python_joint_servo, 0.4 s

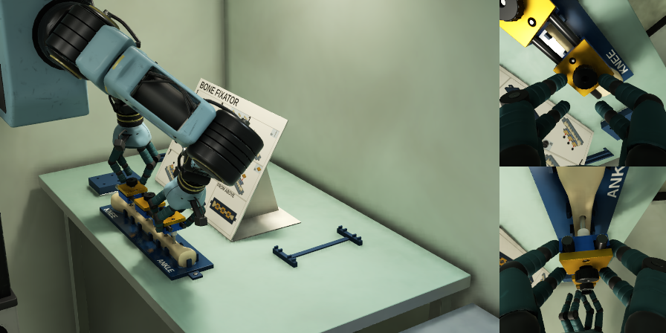R joints 45 47 -93 112 -112 38 61, 303 -26 90, -6 59 -80, -100 -1 7, 49, tips 19 -31 131, 19 34 132, -19 29 131, -19 -29 131. L joints 82 49 -125 127 -126 65 -134, 310 180 115, 5 6 -100, -73 69 0, 33, tips 19 25 131, 19 -25 131, -19 -24 130, -19 23 130. Torso joints 909. Base. Camera -315 -1367 795, 48 79 -37, 85 -52 0
right.servo_j([0.789, 0.824, -1.628, 1.946, -1.950, 0.657, 1.060])
right.gripper.move(0.049)
right.move_thumb(0.019, -0.031, 0.131)
right.move_index(0.019, 0.034, 0.132)
right.move_middle(-0.019, 0.029, 0.131)
right.move_ring(-0.019, -0.029, 0.131)
left.servo_j([1.428, 0.854, -2.187, 2.213, -2.193, 1.135, -2.340])
left.gripper.move(0.033)
left.move_thumb(0.019, 0.025, 0.131)
left.move_index(0.019, -0.025, 0.131)
left.move_middle(-0.019, -0.024, 0.130)
left.move_ring(-0.019, 0.023, 0.130)
torso.move(0.909)
base.move(0.000, 0.000, 0.000)

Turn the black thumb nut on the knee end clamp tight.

right.servo_j([0.789, 0.821, -1.629, 1.943, -1.953, 0.657, 1.061])
right.gripper.move(0.034)
right.move_thumb(0.019, -0.028, 0.130)
right.move_index(0.018, 0.027, 0.130)
right.move_middle(-0.019, 0.028, 0.131)
right.move_ring(-0.019, -0.027, 0.130)
left.servo_j([1.266, 0.916, -2.014, 2.217, -2.156, 1.253, -1.381])
left.move_middle(-0.019, -0.024, 0.131)
left.move_ring(-0.019, 0.025, 0.131)
